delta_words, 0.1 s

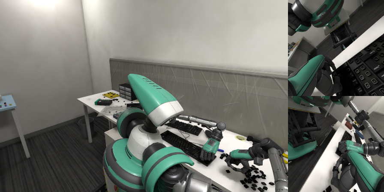R 458 615 599, 1 100 1, -66 0 75, 3, tips 17 33 106, 19 58 108, 6 44 65, -10 42 57, -22 41 52. L 371 675 744, -3 100 -3, 78 4 63, 11, tips 18 -29 107, 18 -65 108, 6 -44 74, -10 -40 66, -21 -39 59. Base. Camera 702, 0 33 95, 100 1 0

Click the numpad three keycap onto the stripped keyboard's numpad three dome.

R right 0 close 3t501502500i501496498m500500500r500500500l501499501 L left 10 down 3 near 8 tipnear 4 tipleft 4t499500500i500501499m500500500r500500499l500500500 B500500500
